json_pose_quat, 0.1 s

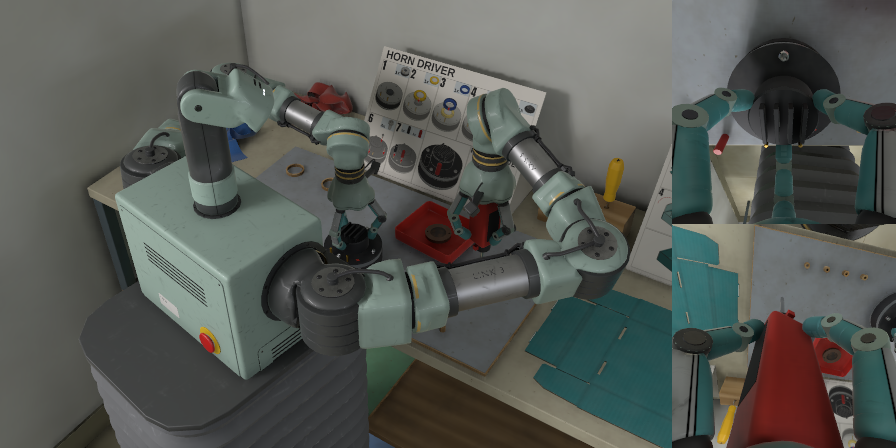R 449 -171 1053, -1 0 -100, 17 99 0, 41, tips 0 -28 144, 26 13 145, -25 13 145. L 420 131 891, 0 0 -100, 64 -77 0, 61, tips 0 38 146, 33 -20 146, -34 -20 146. Base. Camera -456 -784 1986, 51 57 -64, 71 -70 -5
{"right": {"position": [0.449, -0.171, 1.053], "rotation": [0.005, -0.087, -0.996, -0.001], "gripper": 0.041, "thumb": [0.000, -0.028, 0.144], "index": [0.026, 0.013, 0.145], "middle": [-0.025, 0.013, 0.145]}, "left": {"position": [0.420, 0.131, 0.891], "rotation": [0.000, 0.940, 0.342, 0.000], "gripper": 0.061, "thumb": [0.000, 0.038, 0.146], "index": [0.033, -0.020, 0.146], "middle": [-0.034, -0.020, 0.146]}, "base": [0.000, 0.000, 0.000]}

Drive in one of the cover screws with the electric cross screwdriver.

{"right": {"position": [0.449, -0.171, 1.054], "gripper": 0.026, "thumb": [0.000, -0.004, 0.133], "index": [-0.008, -0.005, 0.124], "middle": [0.009, -0.004, 0.125]}, "left": {"position": [0.420, 0.131, 0.890], "rotation": [0.001, 0.940, 0.342, 0.001], "gripper": 0.066, "thumb": [0.000, 0.041, 0.146], "index": [0.035, -0.021, 0.146], "middle": [-0.037, -0.021, 0.146]}}
